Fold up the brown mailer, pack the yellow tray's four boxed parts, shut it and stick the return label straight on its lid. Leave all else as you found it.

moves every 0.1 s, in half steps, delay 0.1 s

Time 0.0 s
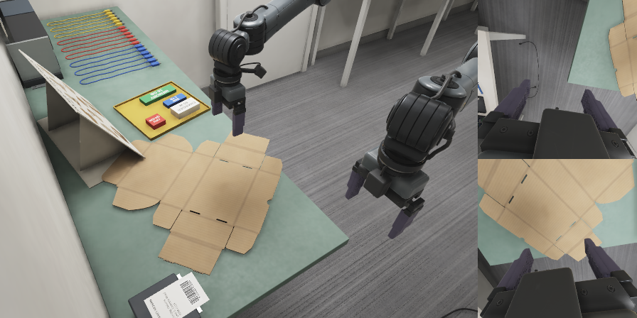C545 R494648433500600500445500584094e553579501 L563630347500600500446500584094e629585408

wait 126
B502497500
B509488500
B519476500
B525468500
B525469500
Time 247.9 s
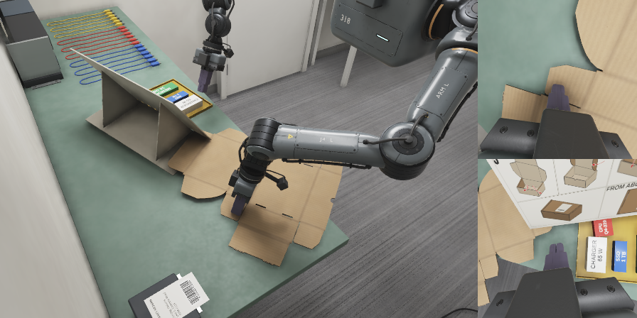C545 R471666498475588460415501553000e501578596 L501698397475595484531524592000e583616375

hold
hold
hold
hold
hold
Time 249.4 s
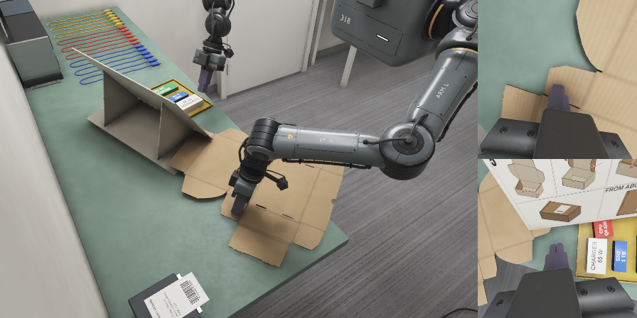C545 R471666498475588460415501553000e501578596 L501698397475595484531524592000e583616375

hold
hold
hold
hold
hold
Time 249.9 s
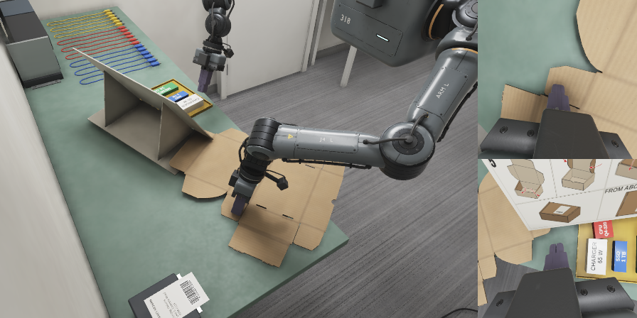C545 R471666498475588460415501553000e501578596 L501698397475595484531524592000e583616375

hold
hold
hold
hold
hold
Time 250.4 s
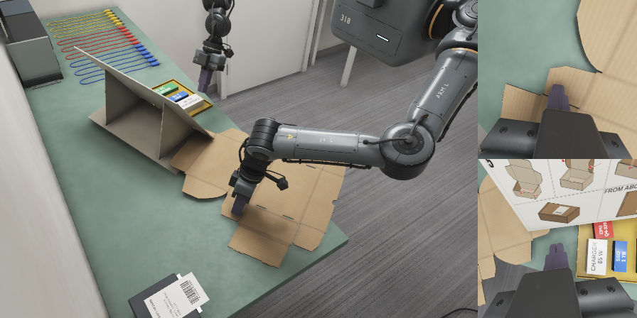C545 R471666498475588460415501553000e501578596 L501698397475596484531524592000e583616375

hold
hold
hold
hold
hold
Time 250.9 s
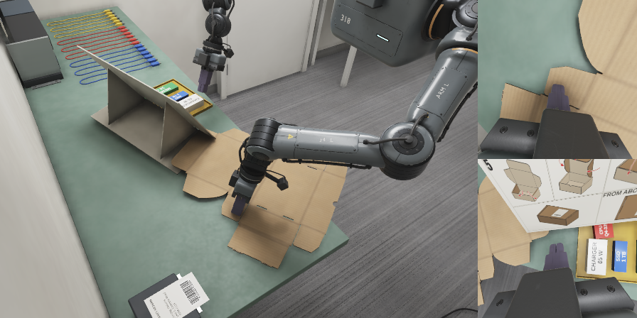C545 R471666498475588460415501553000e501578596 L501698397475596484531524592000e583616375

hold
hold
hold
hold
hold
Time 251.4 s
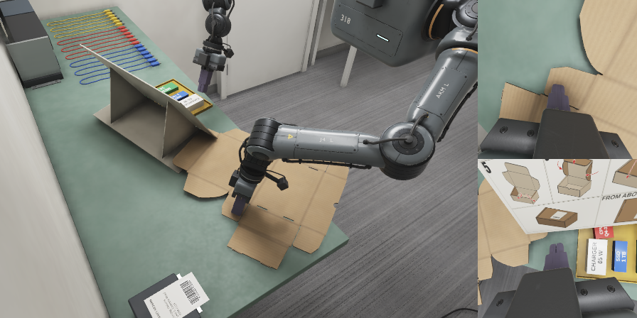C545 R471666498475588460415501553000e501578596 L501698397475596484531524592000e583616375

hold
hold
hold
hold
R458520504496502503500
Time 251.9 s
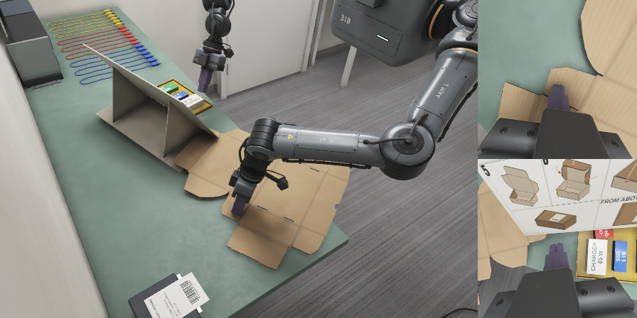C545 R471666498475588460415501553000e501578596 L501698397475596484531524592000e583616375

R415538506490504506500e487500489
R400544505489506508500e483502481
R400542505489506508500e484516479
R410544503490504506500
R420542499492504507500
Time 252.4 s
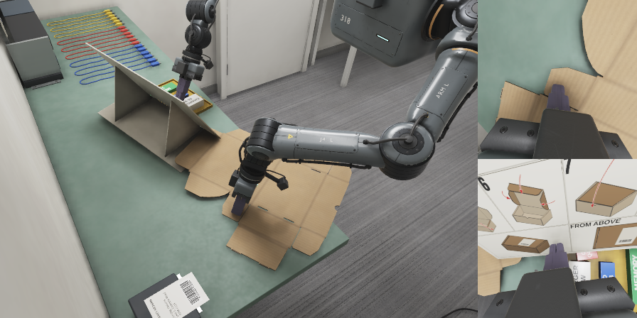C545 R444679499468582453418501557000e496581590 L501698397475596484531524592000e583616375

R443536488
R468534483
R482526478500500500500 L495510491
R485518475 L492512480
R481510471 L489510472
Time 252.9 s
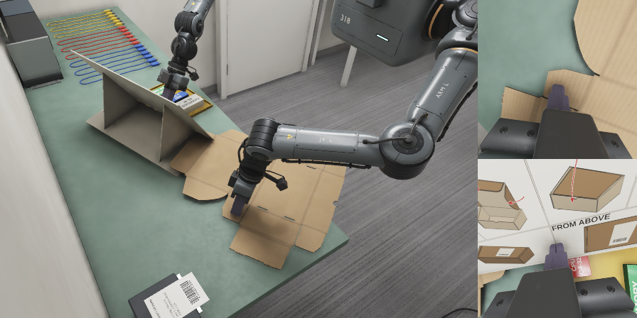C545 R436684494466581452418500558000e490584581 L501698396476596484531523592000e583616375

R474504466 L484510468
R473502463 L483510465
R475502464 L484510464
R473504463 L484510464e494490499
R472504462 L485510462
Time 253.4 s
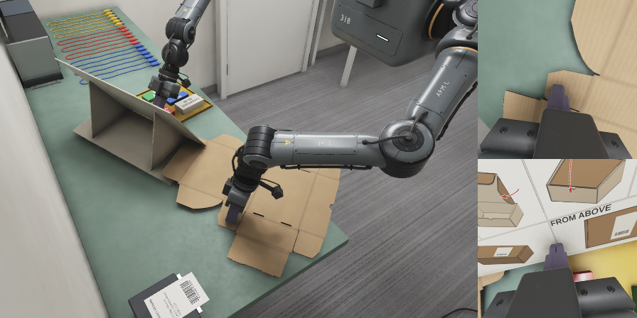C545 R429685484466581452418500558000e485586571 L497698388476596485531523592000e582613375

R470504461e482502454 L483510461
R471502464 L485510462
R473502465 L485510462
R473504465 L485512462
R475504464 L484510464
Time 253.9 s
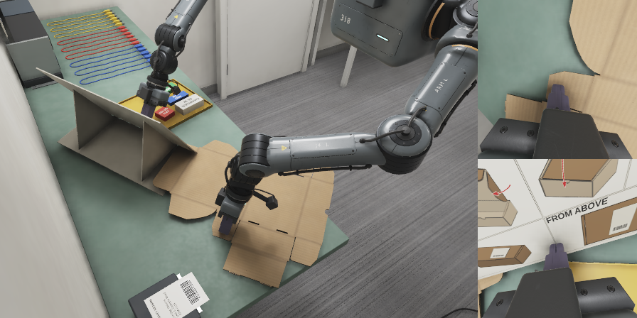C545 R421686473466581452418500558000e481588558 L492698378476596485531523592000e580611375

R476504466 L486510464
R478504472 L489510468
R481502475 L491510473
R487500485 L493512481
R495498493 L498512490
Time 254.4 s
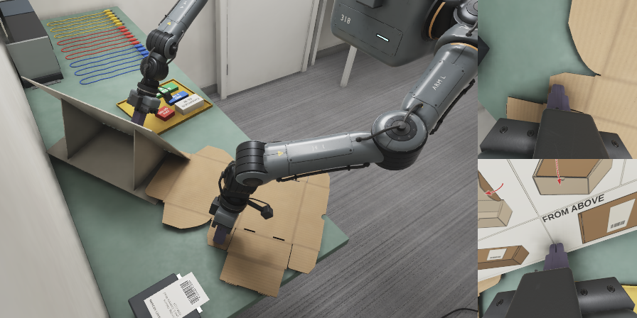C545 R417687467467581452418500557000e480590550 L490698373476596484531523592000e577610377

L498510495
hold
hold
hold
hold
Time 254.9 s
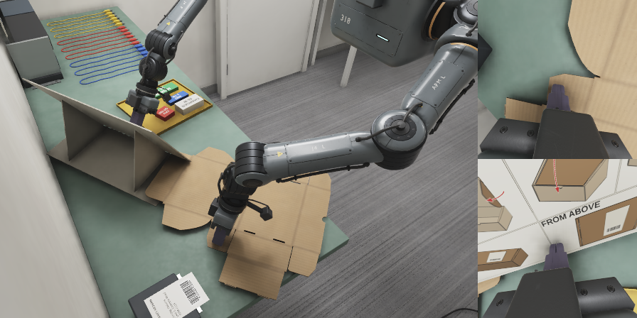C545 R416687466466581452418500558000e480590550 L489698372475596484531524592000e577610377

hold
hold
hold
hold
hold
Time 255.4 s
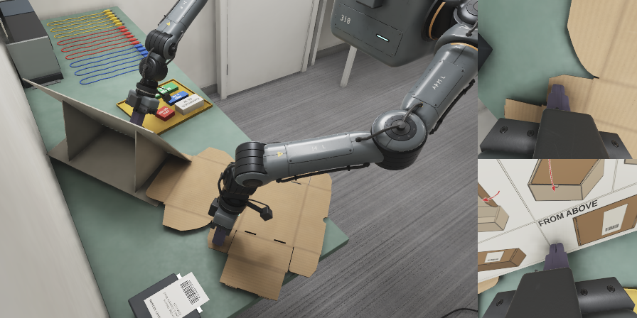C545 R416687466466581452418500558000e480590550 L489698372475596484531524592000e577610377

hold
hold
hold
hold
hold
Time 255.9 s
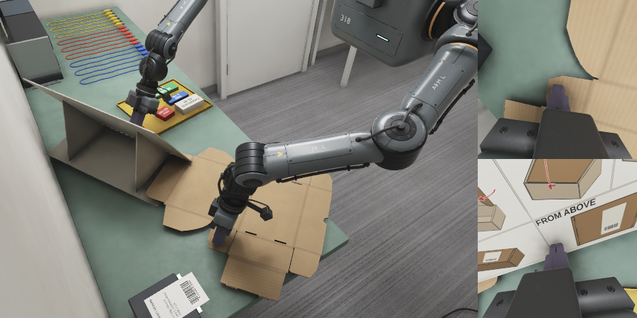C545 R416687466466581452418500558000e480590550 L489698372475596484531524592000e577610377

hold
hold
hold
hold
hold
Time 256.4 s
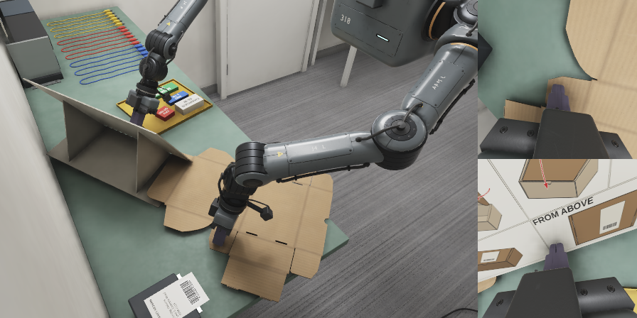C545 R416687466466581452418500558000e480590550 L489698372475596484531524592000e577610377

hold
hold
hold
hold
hold
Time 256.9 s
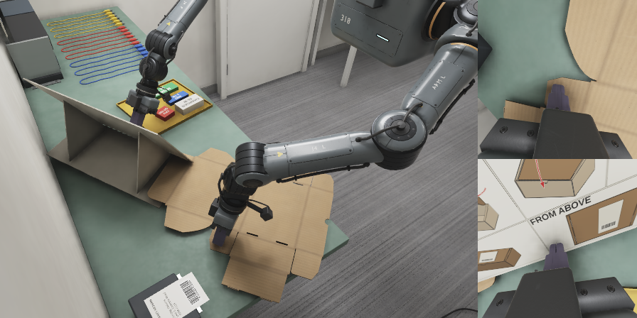C545 R416687466466581452418500558000e480590550 L490698372476596484531524592000e577610377

hold
hold
hold
hold
hold
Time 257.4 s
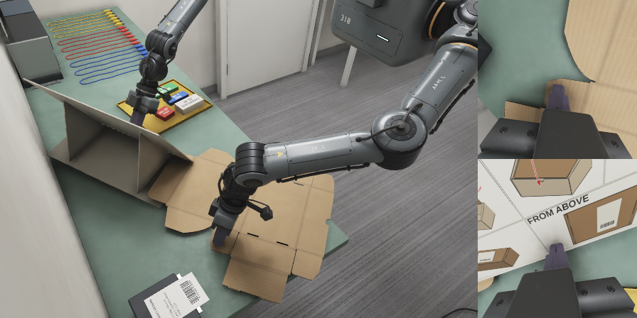C545 R416687466466581452418500558000e480590550 L490698372476596484531524592000e577610377

hold
hold
hold
hold
hold
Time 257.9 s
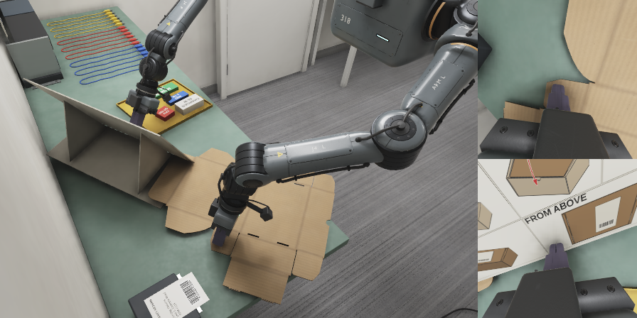C545 R416687466466581452418500558000e480590550 L489698372475596484531524592000e577610377

hold
hold
hold
hold
hold
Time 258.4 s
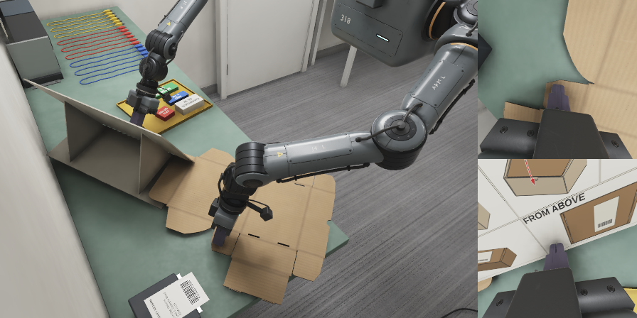C545 R416687466466581452418500558000e480590550 L489698372475596484531524592000e577610377

hold
hold
hold
hold
hold
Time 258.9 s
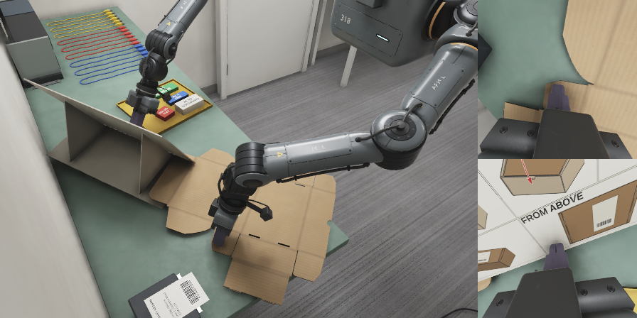C545 R416687466466581452418500558000e480590550 L489698372475596484531524592000e577610377

hold
hold
hold
hold
hold
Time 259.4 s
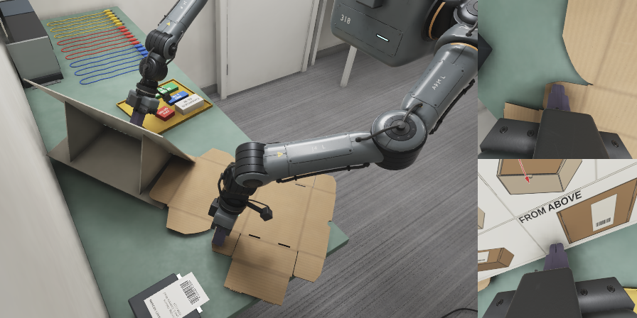C545 R416687466466581452418500558000e480590550 L489698372475596484531524592000e577610377

hold
hold
hold
hold
hold
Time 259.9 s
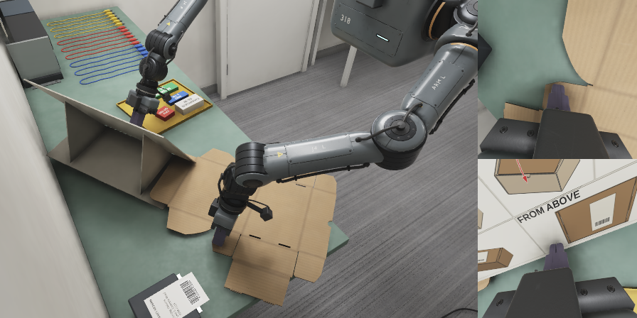C545 R416687466466581452418500558000e480590550 L489698372475596484531524592000e577610377

hold
hold
hold
hold
hold
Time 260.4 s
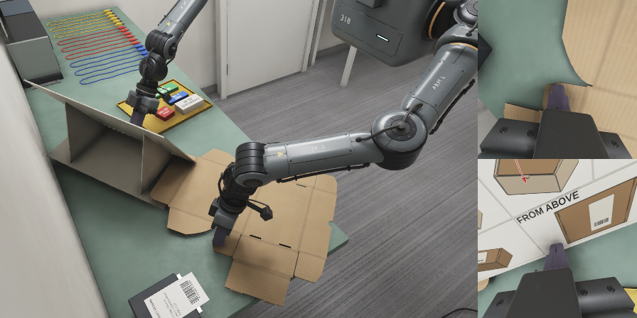C545 R416687466466581452418500558000e480590550 L489698372475596484531524592000e577610377

hold
R507478512e500480518 L501488498
R516456523e503466539 L503470495
R517448528e506466547 L506476474503500499500
R522452528e510468549 L510492452503500495500
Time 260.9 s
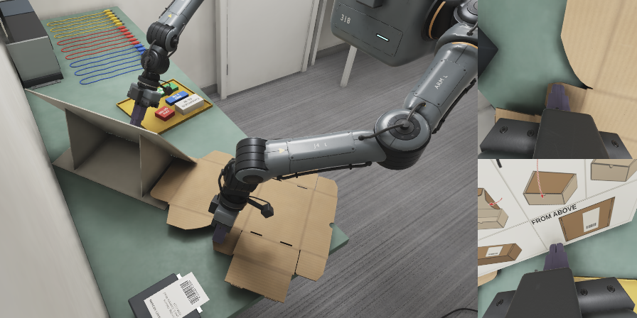C545 R419679471466581452418500558000e481585557 L490694370476596485531523592000e578608375

R534456532501500498500 L512506448
R545460540502498496500 L510516460501502498500
R563468550504496495500 L510528480
R572476557507496495500 L507530495501500498500
R575478556507498495500 L507520503
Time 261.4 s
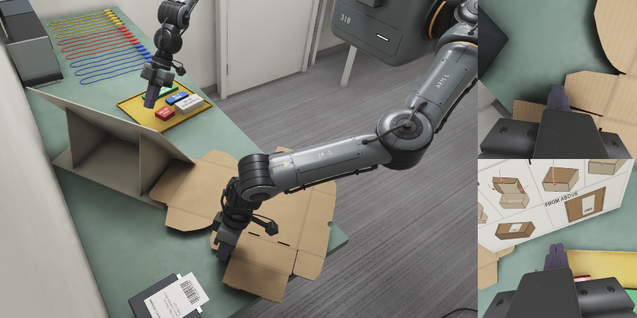C545 R433669483469583454417500556000e487578575 L493699361478597486532521592000e578608375

R575478556506498496500e536486564 L506506505
R578480555506496496500 L511504505
R577482557507496495500 L513504506
R577482557507496495500 L511504505
R572482553507498495500
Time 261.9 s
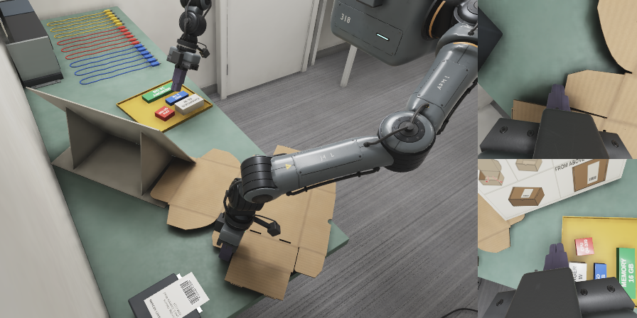C545 R454663498473587458416500554000e498577593 L494699362478596486532521592000e580609374

R544488532
R514498511
hold
hold
hold
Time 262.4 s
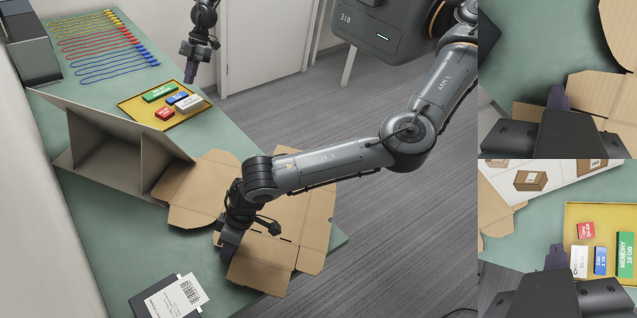C545 R459661503474588460416500554000e502577597 L495699363478597486532521592000e580609374

hold
hold
hold
hold
hold
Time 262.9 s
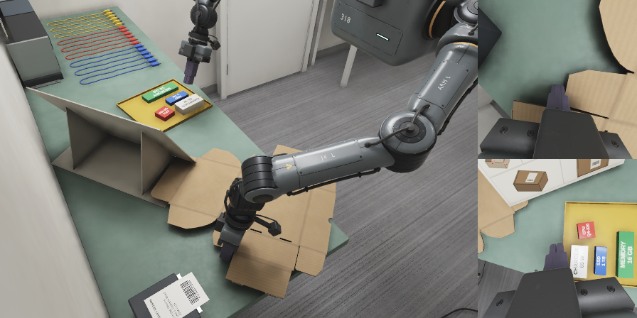C545 R459661503475588460416500554000e502577597 L494699363478597486532521592000e580609374

hold
hold
hold
hold
hold
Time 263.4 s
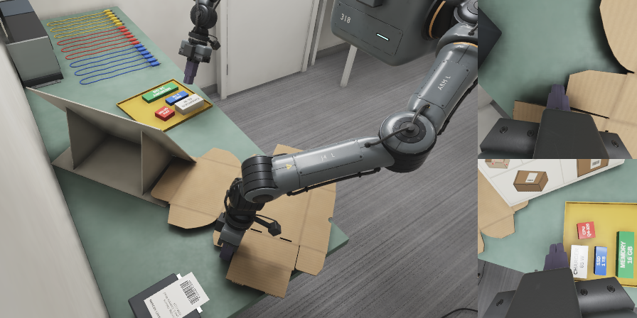C545 R459661503475588460416500554000e502577597 L494699363478597486532521592000e580609374

R502500501
hold
hold
hold
hold
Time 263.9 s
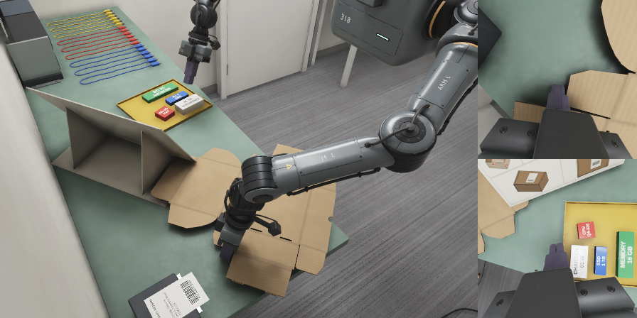C545 R459661503475588460416500554000e502577597 L494699363478597486532521592000e580609374

hold
hold
hold
hold
hold
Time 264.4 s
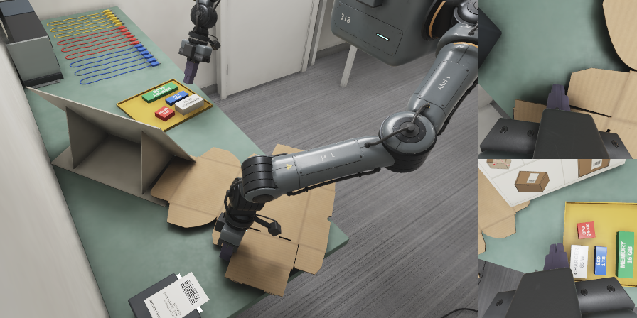C545 R459661503475588460416500554000e502577597 L494699363478597486532521592000e580609374

hold
hold
hold
hold
hold
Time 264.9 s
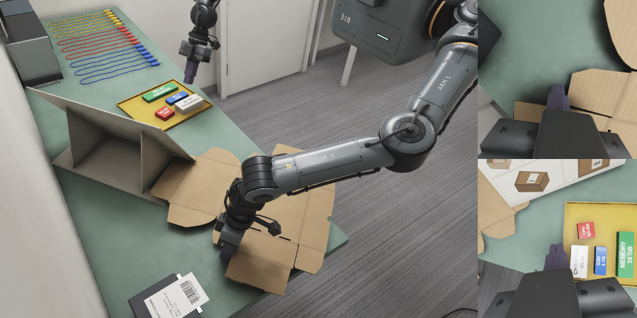C545 R459661503475588460416500554000e502577597 L494699363478597486532521592000e580609374

hold
hold
hold
hold
hold
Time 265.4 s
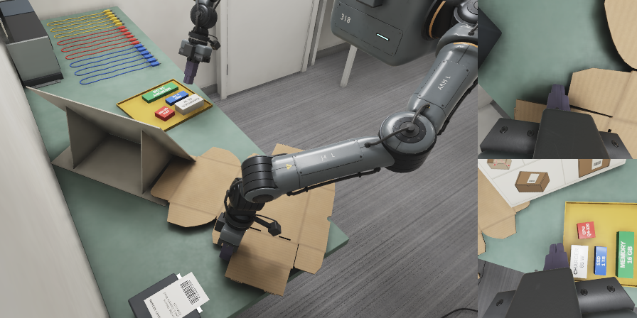C545 R459661503475588460416500554000e502577597 L494699363478597486532521592000e580609374

hold
hold
hold
hold
hold
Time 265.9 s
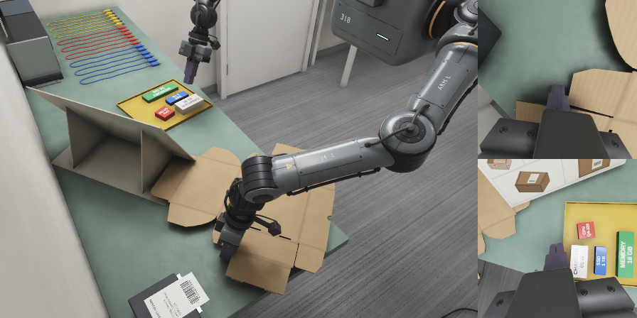C545 R459661503475588460416500554000e502577597 L494699363478597486532521592000e580609374

hold
hold
hold
hold
hold
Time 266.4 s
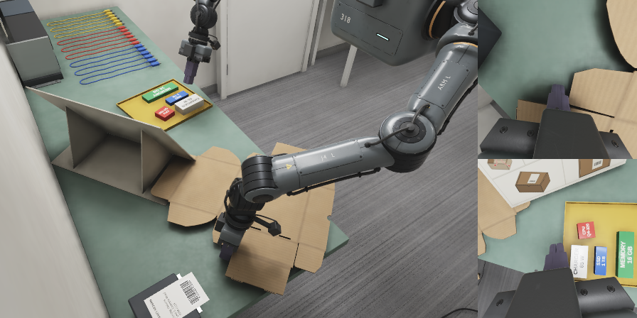C545 R459661503475588460416500554000e502577597 L494699363478597486532521592000e580609374

hold
hold
hold
hold
hold
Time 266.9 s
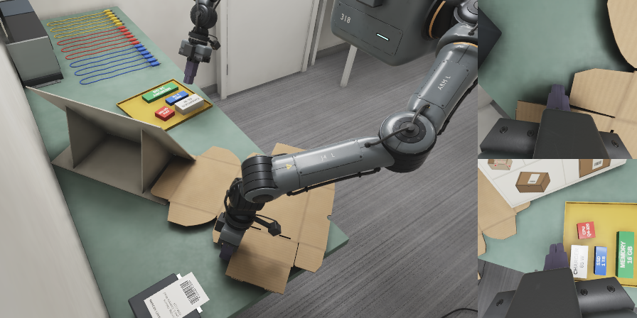C545 R459661503475588460416500554000e502577597 L494699363478597486532521592000e580609374

hold
hold
hold
hold
hold
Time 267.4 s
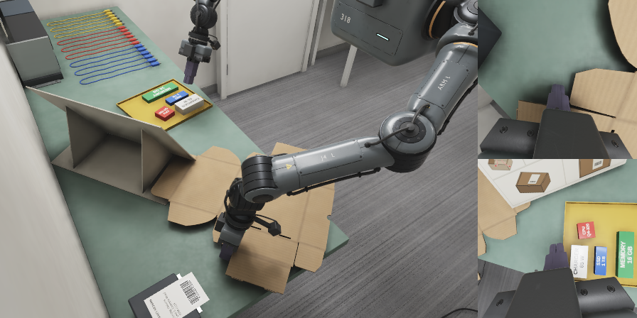C545 R459661503475588460416500554000e502577597 L494699363478597486532521592000e580609374

hold
hold
hold
hold
hold
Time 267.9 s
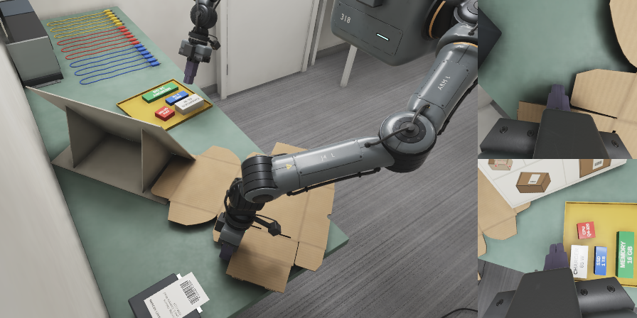C545 R459661503475588460416500554000e502577597 L494699363478597486532521592000e580609374

hold
hold
hold
hold
hold
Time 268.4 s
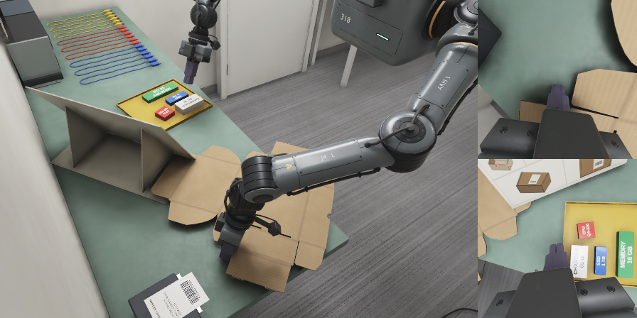C545 R459661503475588460416500554000e502577597 L494699363478597486532521592000e580609374

hold
hold
hold
hold
hold
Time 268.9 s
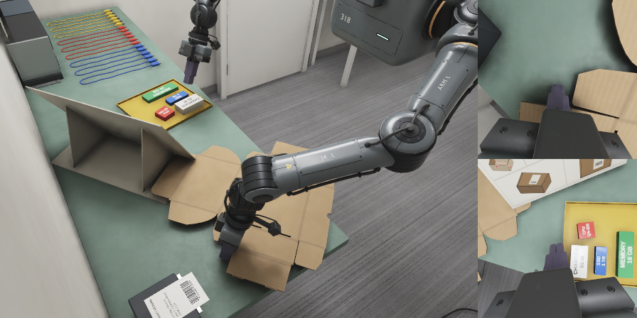C545 R459661503475588460416500554000e502577597 L494699363478597486532521592000e580609374

hold
hold
hold
hold
hold
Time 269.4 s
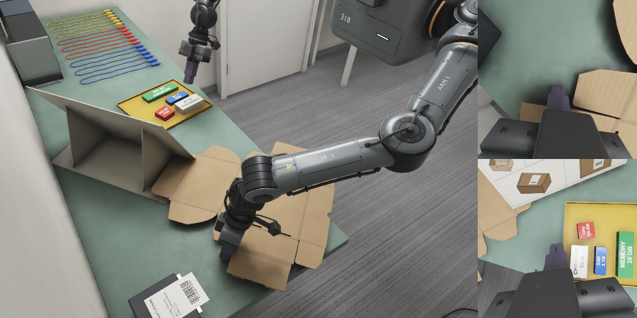C545 R459661503475588460416500554000e502577597 L494699363478597486532521592000e580609374

hold
hold
hold
hold
hold
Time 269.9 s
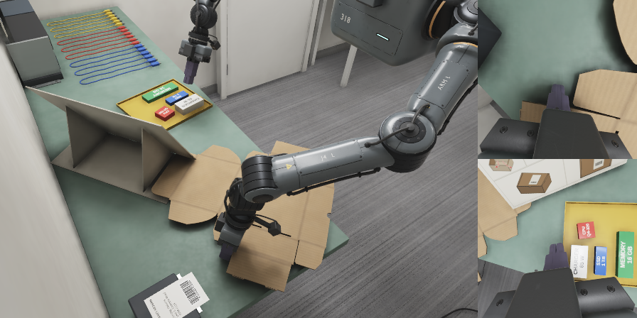C545 R459661503475588460416500554000e502577597 L494699363478597486532521592000e580609374

hold
hold
hold
hold
hold
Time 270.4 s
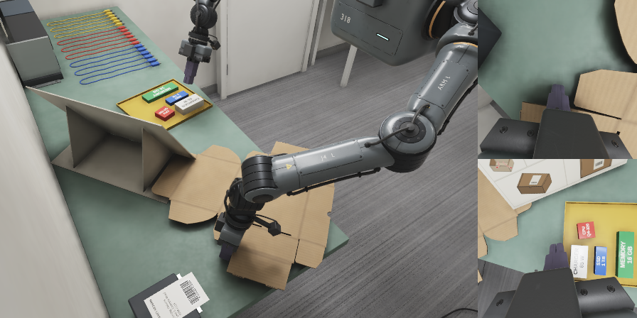C545 R459661503475588460416500554000e502577597 L494699363478597486532521592000e580609374

hold
hold
hold
L504504500500500500500
hold
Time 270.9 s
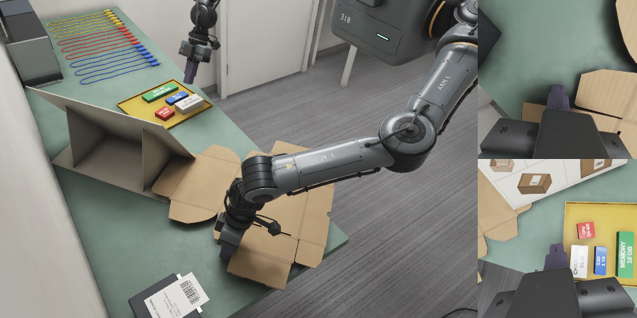C545 R459661503475588460416500554000e502577597 L494699363478596486532521592000e580609374

hold
hold
hold
hold
hold
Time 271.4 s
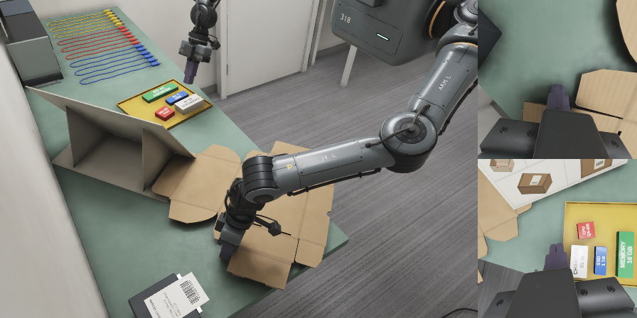C545 R459661503475588460416500554000e502577597 L494699363478596486532521592000e581609374

hold
hold
hold
hold
hold
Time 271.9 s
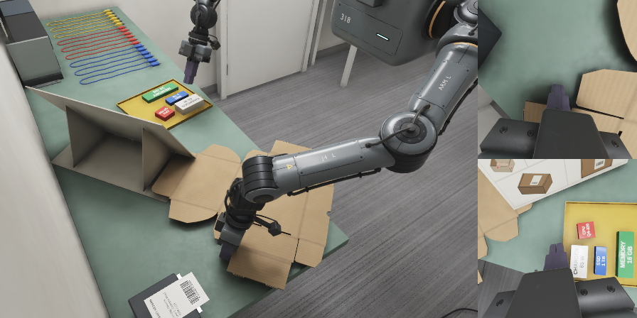C545 R459661503475588460416500554000e502577597 L494699363478596486532521592000e581609374

hold
hold
hold
hold
hold
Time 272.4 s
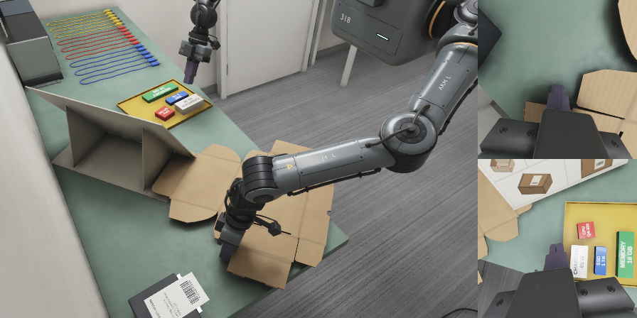C545 R459661503475588460416500554000e502577597 L494699363478596486532521592000e581609374

hold
hold
hold
hold
hold
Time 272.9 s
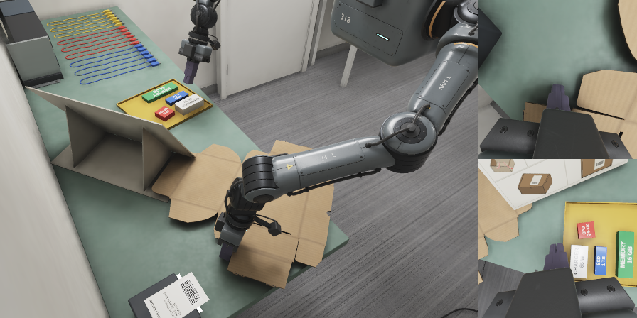C545 R459661503475588460416500554000e502577597 L494699363478596486532521592000e581609374

hold
hold
hold
hold
hold
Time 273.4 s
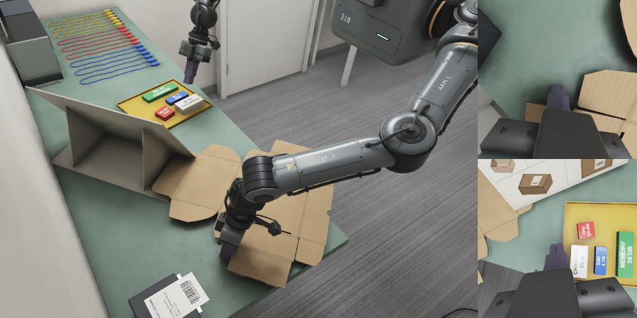C545 R459661503475588460416500554000e502577597 L494699363478596486532521592000e581609374

hold
hold
hold
hold
hold
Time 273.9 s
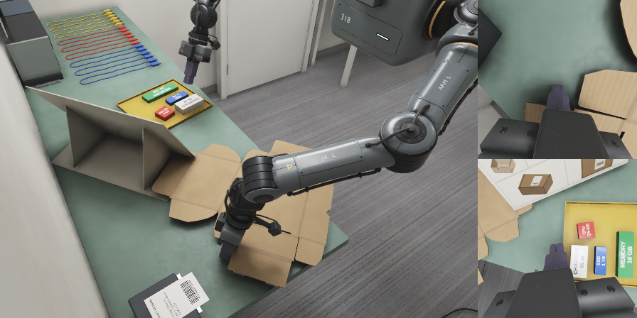C545 R459661503475588460416500554000e502577597 L494699363478596486532521592000e581609374

hold
hold
hold
hold
hold
